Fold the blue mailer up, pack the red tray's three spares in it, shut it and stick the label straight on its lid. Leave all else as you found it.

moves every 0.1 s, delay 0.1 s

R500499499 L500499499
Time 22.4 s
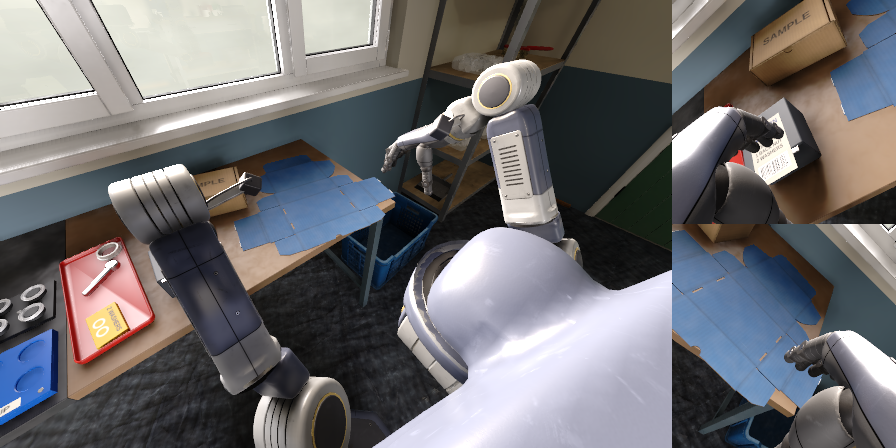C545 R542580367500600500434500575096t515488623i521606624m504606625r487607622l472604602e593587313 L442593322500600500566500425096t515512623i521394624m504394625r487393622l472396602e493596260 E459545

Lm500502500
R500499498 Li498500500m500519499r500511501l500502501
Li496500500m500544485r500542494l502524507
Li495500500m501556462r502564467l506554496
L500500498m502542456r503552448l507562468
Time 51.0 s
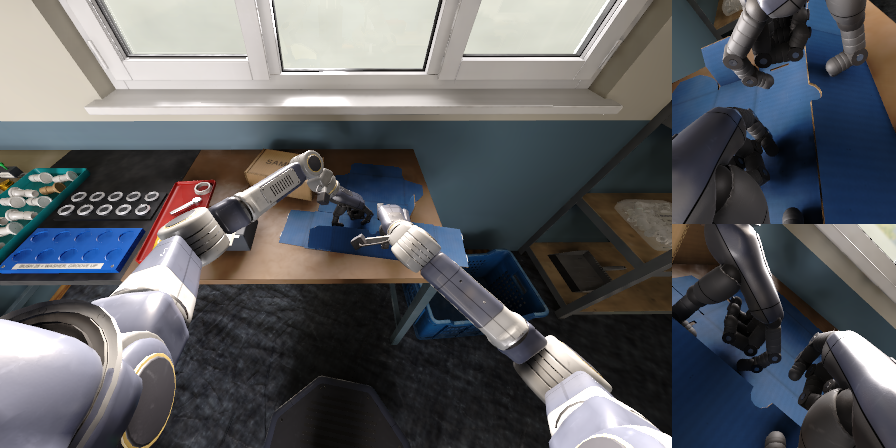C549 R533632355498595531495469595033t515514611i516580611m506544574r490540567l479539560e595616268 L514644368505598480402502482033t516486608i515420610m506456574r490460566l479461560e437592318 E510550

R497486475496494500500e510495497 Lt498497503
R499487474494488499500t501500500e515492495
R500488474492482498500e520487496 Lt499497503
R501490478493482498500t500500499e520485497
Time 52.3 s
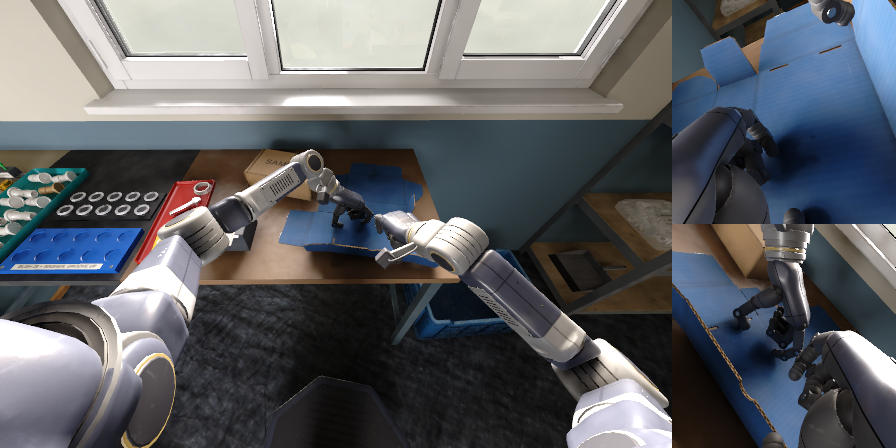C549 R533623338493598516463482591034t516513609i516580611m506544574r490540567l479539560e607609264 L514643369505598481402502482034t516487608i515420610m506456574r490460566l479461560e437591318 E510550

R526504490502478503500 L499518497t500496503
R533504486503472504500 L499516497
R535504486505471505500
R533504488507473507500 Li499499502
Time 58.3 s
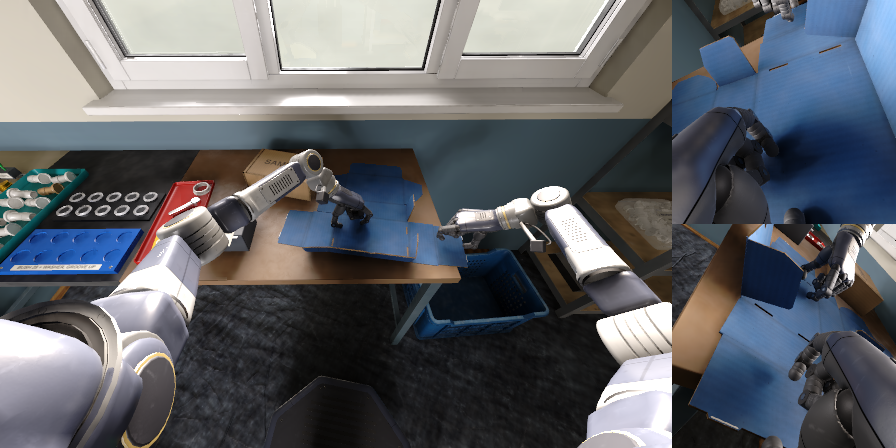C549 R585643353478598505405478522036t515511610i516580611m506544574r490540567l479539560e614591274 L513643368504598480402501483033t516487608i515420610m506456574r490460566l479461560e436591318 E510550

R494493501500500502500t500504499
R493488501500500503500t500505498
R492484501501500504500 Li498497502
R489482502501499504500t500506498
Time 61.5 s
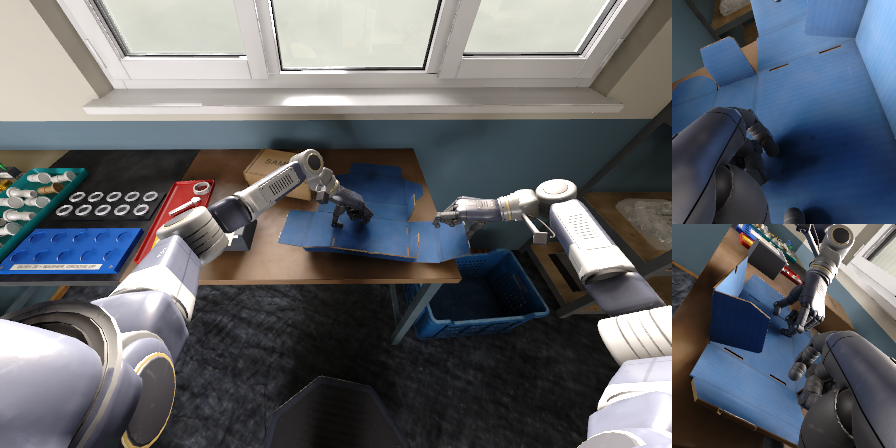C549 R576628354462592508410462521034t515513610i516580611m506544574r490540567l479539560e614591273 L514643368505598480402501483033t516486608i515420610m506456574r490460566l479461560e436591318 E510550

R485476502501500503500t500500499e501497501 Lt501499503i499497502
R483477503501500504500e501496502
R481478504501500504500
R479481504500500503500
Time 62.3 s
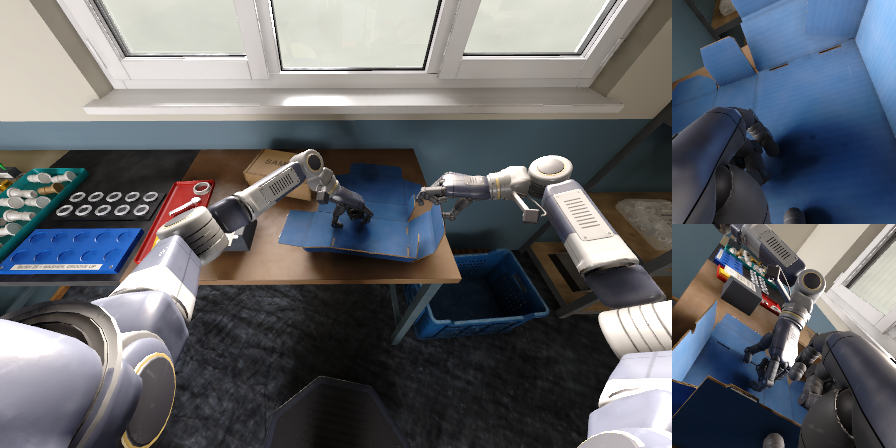C549 R558611357455589510414454520034t515513609i516580611m506544574r490540567l479539560e613590275 L514643368505598480402501483033t516486609i515420610m506456574r490460566l479461560e436591318 E510550

R472494505500500501500t500501500e496497508
R473497504 Lt501500503
R476499504
R485500503
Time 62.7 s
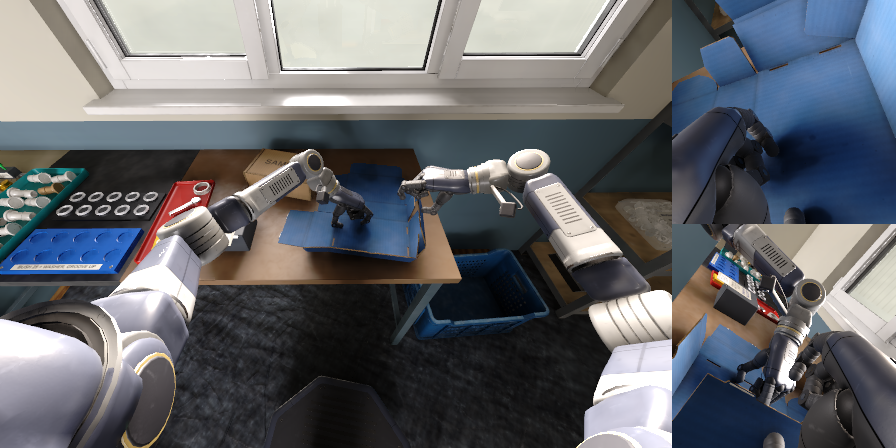C549 R547609358454588510414453520033t515513609i516580611m506544574r490540567l479539560e611589279 L514643368505598480402501483033t516486608i515420610m506456574r490460566l479461560e436591318 E510550

R497499501 Li498496502
R511497499
R522494497
R526490497499500498500
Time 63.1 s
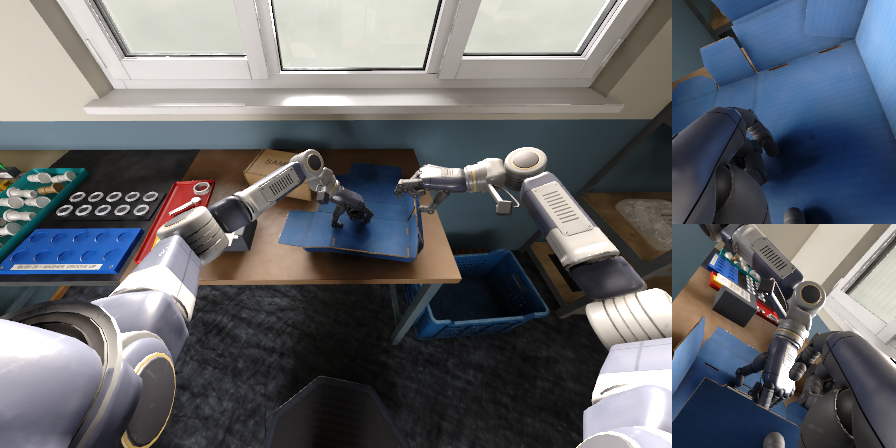C549 R550608358454588510414453520033t515514609i516580611m506544574r490540567l479539560e612589278 L514643368505598480402501483033t516486608i515420610m506456574r490460566l479461560e436591318 E510550

R525488497499500496500t499500501e510484497
R519489498499500496500
R513492498
R506496500500500499500
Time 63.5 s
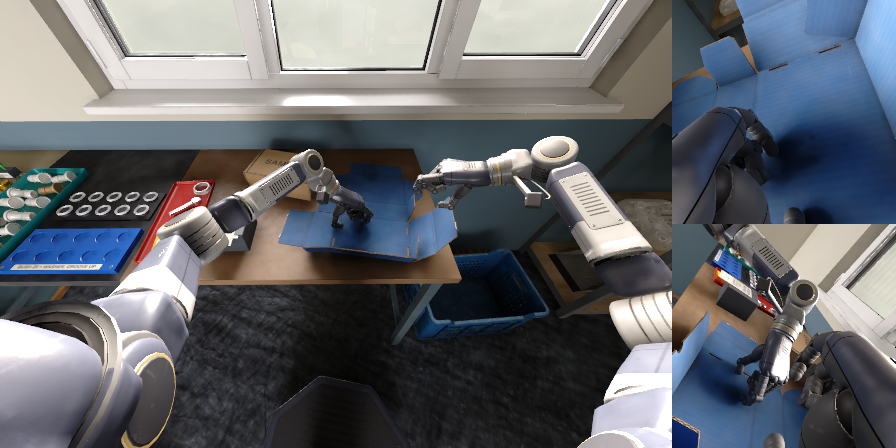C549 R559603357458590510412457520033t514514610i516580611m506544574r490540567l479539560e615584277 L514643368505598480402501483033t516486608i515420610m506456574r490460566l479461560e436591318 E510550

Rt501500500
hold
hold
R492503501498502496500 L499513498499499501500
R483507502496505491500 L499509498499498501500
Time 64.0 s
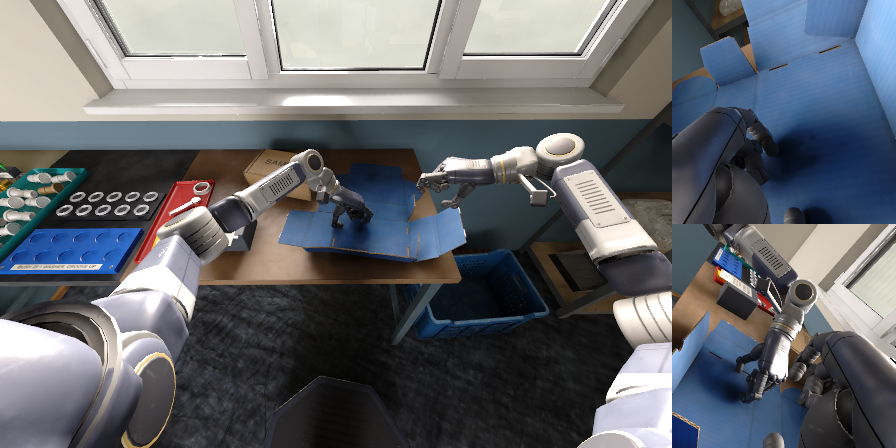C549 R558603357461591509411460522033t515513610i516580611m506544574r490540567l479539560e615583277 L514643368504598480402501483033t516486609i515420610m506456574r490460566l479461560e436591318 E510550

R470511504494509485500 L500501499499498501500
R460515505493512481500e496476516 L500493500499497501500e497494502
R459519504493513480500e492472521 L500483500500498500500t501501501e495490503
R465523502494511483500e487478522 L498474501501499499500t499501499i500501499
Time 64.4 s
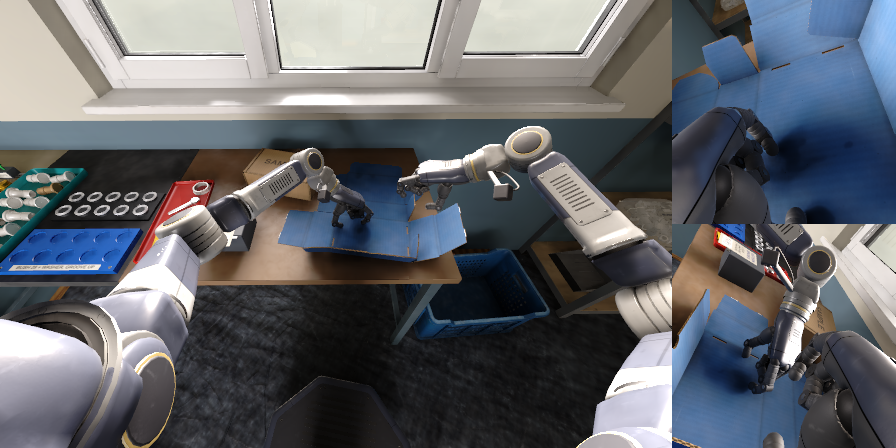C550 R544610358487599503409486539033t515514610i516580611m506544574r490540567l479539560e613574282 L514640367504598480402499480035t517486611i514416612m506456574r490460566l479461560e434589317 E510550

R475528501496508488500e485490519 L492474505505499498500i500503498
R484534500497505492500e487502513 L485480512509499498500i501504498
R492539499e491513506 L476486521514500497500t499500499
R498541499500501499500e494519501 L470491527518500496500
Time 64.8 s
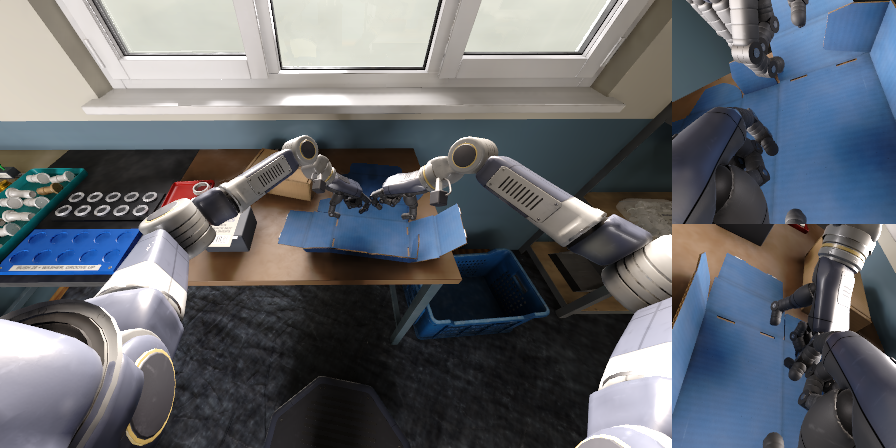C550 R537622358500600499411500546033t515514610i516580611m506544574r490540567l479539560e608573288 L509632372506599489402504479034t516487610i515419611m506456574r490460566l479461560e428586316 E510550

R500538499 L467493529520500496500
R500533498 L468495527519500496500
R500527499 L474502521515500497500
R500522499 L482509514510500498500
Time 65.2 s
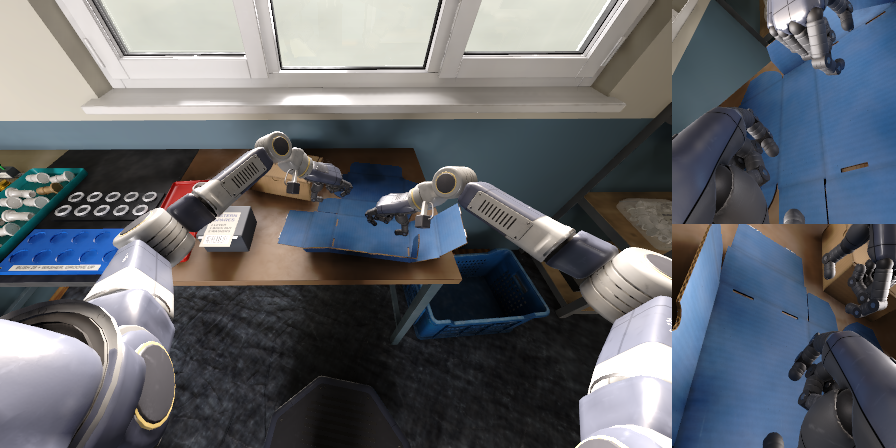C550 R537638358500600499412501547033t515514610i516580611m506544574r490540567l479539560e607582286 L496629385512598517403515481034t515487610i515420610m506456574r490460566l479461560e420591310 E510550

R500518499 L490513507505500499500
R501515499 L496512501
R501513499e497504501 L499508499
R501515499i499500501
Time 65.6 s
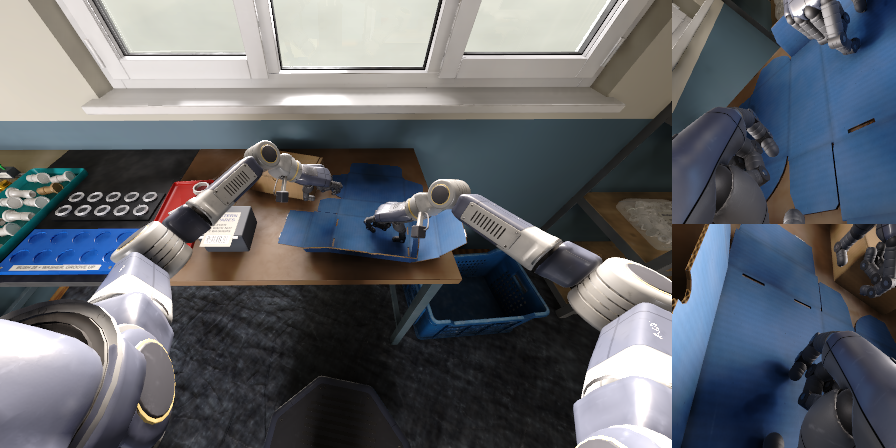C550 R537643359500600500412500547033t515514609i516580610m506544574r490540567l479539560e606584287 L492634389513596524403518483034t515487610i515420610m506456574r490460566l479461560e420594309 E510550

R501515499
hold
Rt500500502i499500502
hold
Ri499500503
Rt500500503
L501501502
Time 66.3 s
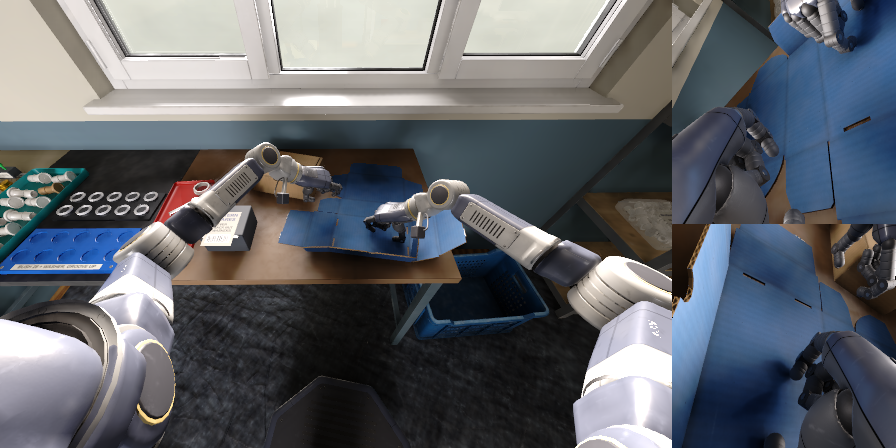C549 R537644359500600500412500547034t515513608i516580609m506544574r490540567l479539560e606584288 L492634389513596523403517483034t515487610i515420610m506456574r490460566l479461560e421594310 E510550

Ri499501503
hold
Ri499502503
Rt500501503
Ri498502504
Ri498503504 L501504501
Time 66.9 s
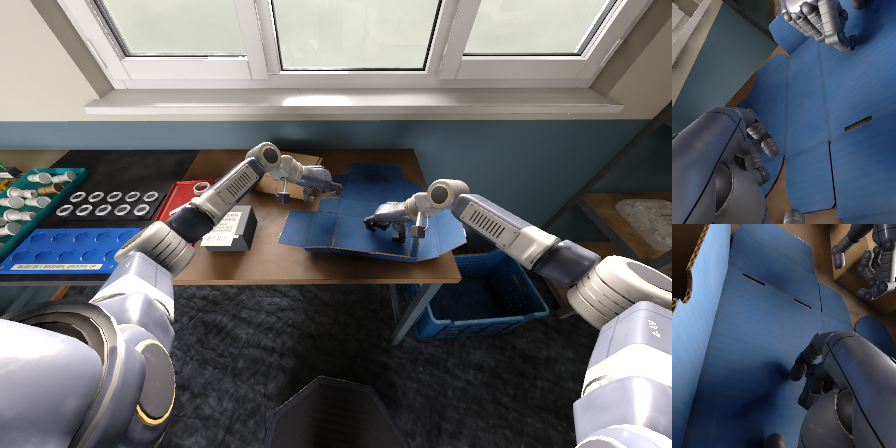C549 R537643359500600500412500547034t515512609i515579610m506544574r490540567l479539560e606584288 L492634390513596523403517483034t515487610i515420610m506456574r490460566l479461560e421594311 E510550

L501510501
R502516499t499502503 L501516501e502503499
R502517499i498504503 L501520501
L502519501
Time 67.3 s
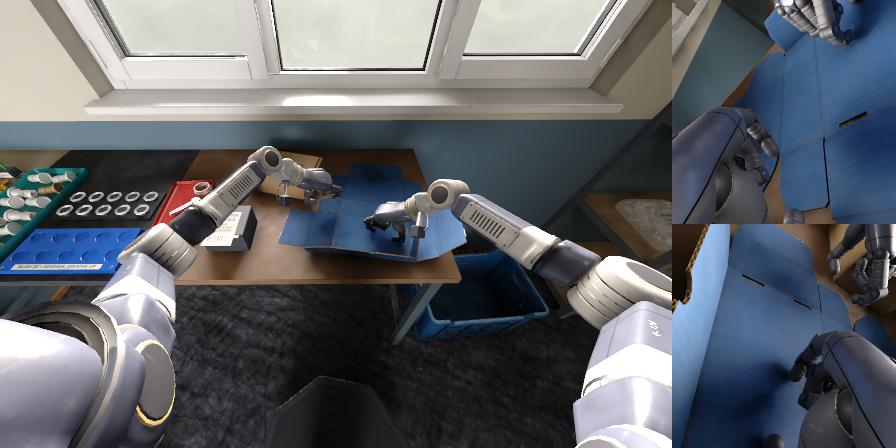C549 R537643360499600501412499547034t515512609i515579610m506544574r490540567l479539560e606584288 L492640390513596524403517483034t515487610i515420610m506456574r490460566l479461560e422596310 E510550

R502518499i498505503 L505512500
Rt500503503 L507505500
Ri498506503 L509503499
L508503499
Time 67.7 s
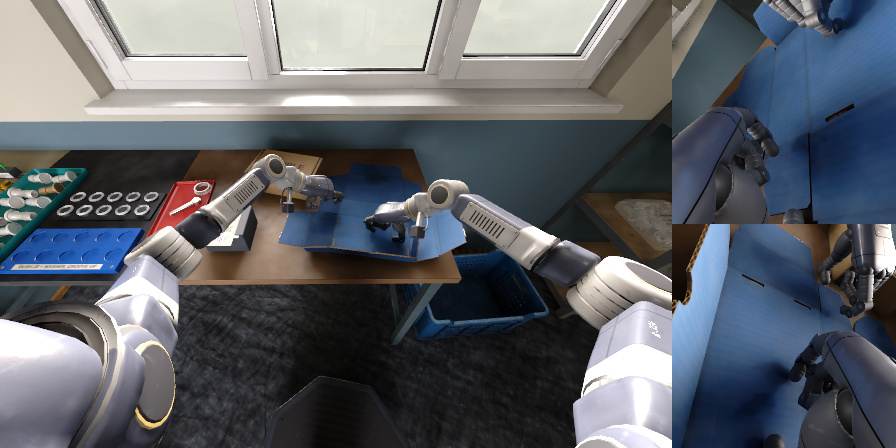C549 R537643360499600501412499547034t515512609i515579610m506544574r490540567l479539560e606584288 L494643390513596524403517483034t515487609i515420610m506456574r490460566l479461560e424597311 E510550

R502518499 L507502500
Rt500504503 L506501500
Ri498507503 L506499500t502498500
L506496500500500499500t503497499
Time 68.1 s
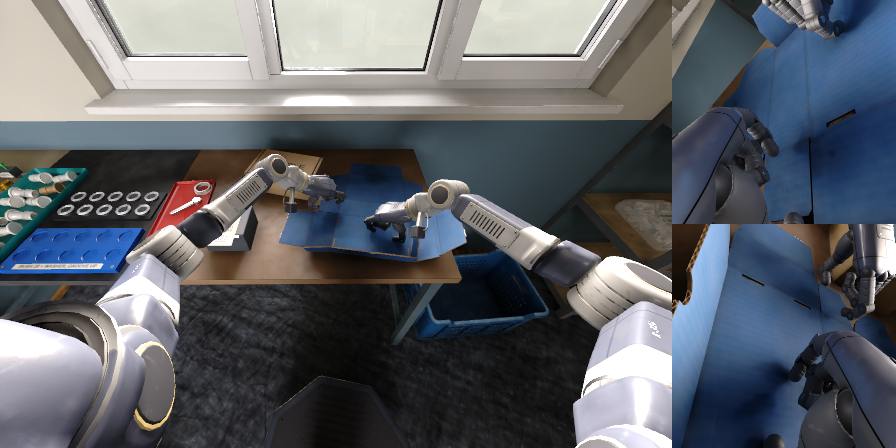C549 R537643360500600501412499547034t515512609i515579610m506544574r490540567l479539560e606584288 L495642390512596524403517483036t514489610i515420610m506456574r490460566l479461560e424597311 E510550

L506491500500500498500t503496499
Ri498508503 L507486499499500497500t503495498
Rt500505503 L510483499498500496500
L513483499496501496500t503494497
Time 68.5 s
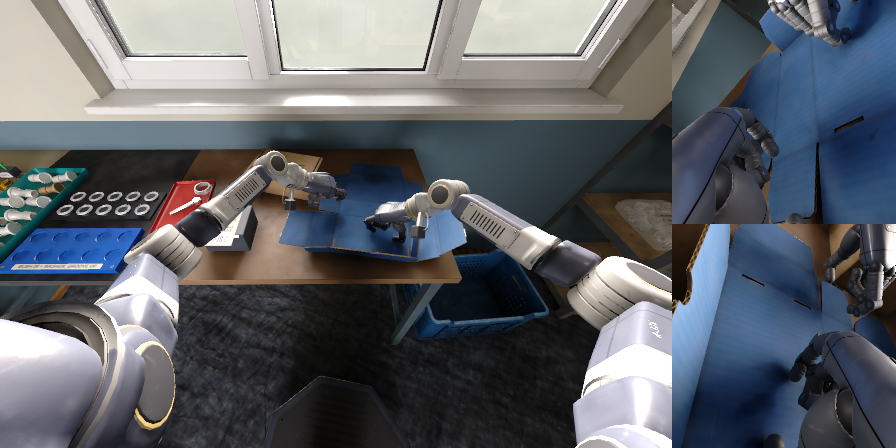C549 R537643360500600501412499547034t515512609i515579610m506544574r490540567l479539560e606584288 L496638390515596523403519482037t514490611i515420610m506456574r490460566l479461560e424596311 E510550

Ri498509503 L516484498495502496500
L518487498494502496500t504493497
L520491498493501496500e509492509
L521494498493501495500
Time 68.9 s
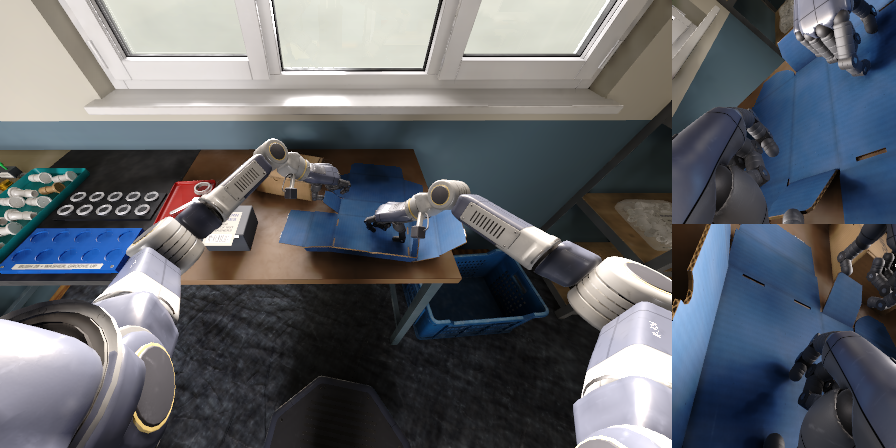C549 R537643360500600501412499547033t515514609i515580610m506544574r490540567l479539560e606584288 L500630389520597517404523483032t515485608i515420610m506456574r490460566l479461560e427592315 E510550

Rt501504503 L523498498493502494500
Ri498508503 L522500499494502493500t502500501
L521503499496502493500
L520507499498501493500t500501501
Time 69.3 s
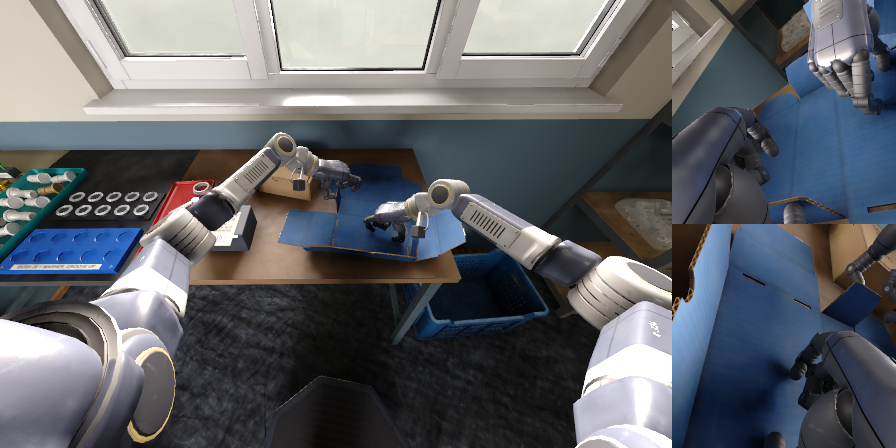C549 R537643360499600501412499547033t515514609i515581610m506544574r490540567l479539560e606584288 L510629388529596507406529483031t518484608i515420610m506456574r490460566l479461560e433592317 E510550

L520509499500500493500t499501501
Rt501503503 L519512500501499493500t498501501
L518514499501500493500t498501501
Rt502502502i498507503 L515516499501500493500t497501501
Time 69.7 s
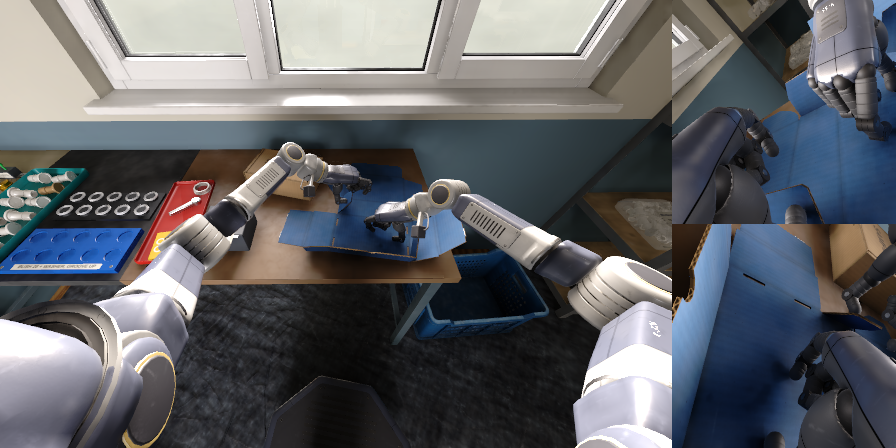C549 R537643360500600501412499547033t515514609i515581610m506544574r490540567l479539560e606584288 L520633387540592507410540484032t517485609i515420610m506456574r490460566l479461560e438597316 E510550

L511516499501500493500
L506514500501500495500t498501501
hold
L498499502500500501500
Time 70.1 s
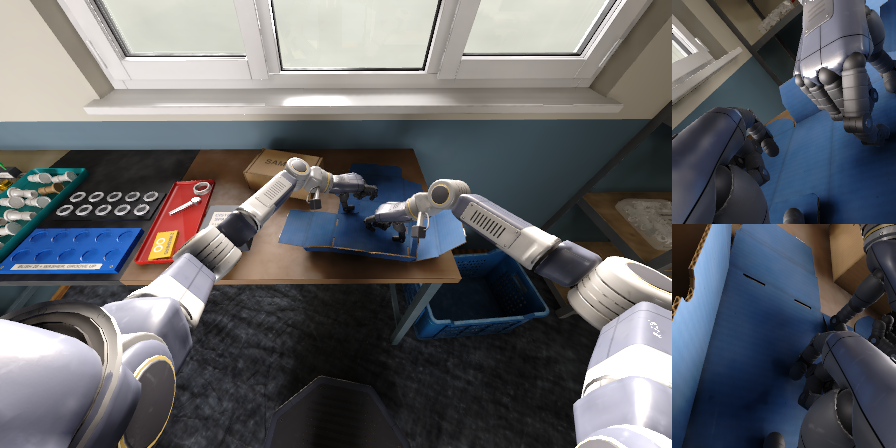C549 R537643360499600501412499547033t515514609i515580610m506544574r490540567l479539560e606584288 L523638386546588508413547484033t515486609i515420610m506456574r490460566l479461560e441601314 E510550

L493491503499500505500t500501500e491488505
Rt502502503 L485484504498500507500
L478482504498500509500t501501500
L475485503498500509500t501501500
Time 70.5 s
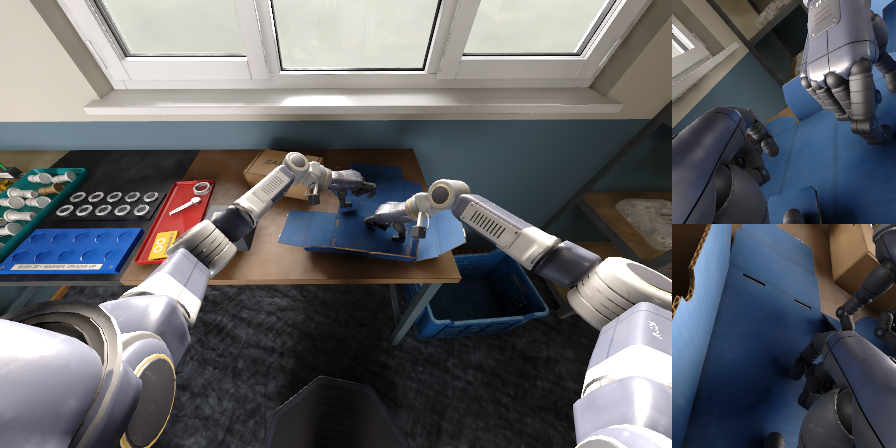C549 R537643360499600501411499547033t515514609i515580610m506544574r490540567l479539560e606584288 L518633387539592507410540484034t515487610i515420610m506456574r490460566l479461560e436595316 E510550

Rt503502503 L473486500499500507500
L475489498499500505500
Ri497508504 L482492498t500499500
L490496499
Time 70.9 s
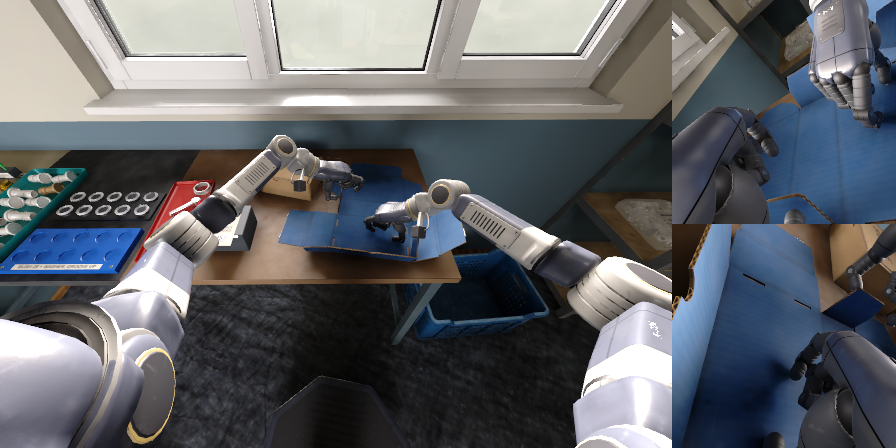C549 R537643360499600501411499546034t516513609i515580610m506544574r490540567l479539560e606584288 L507627386530595506406530483034t516487610i515420610m506456574r490460566l479461560e429592316 E510550

L496499500
hold
hold
L500501501500500501500
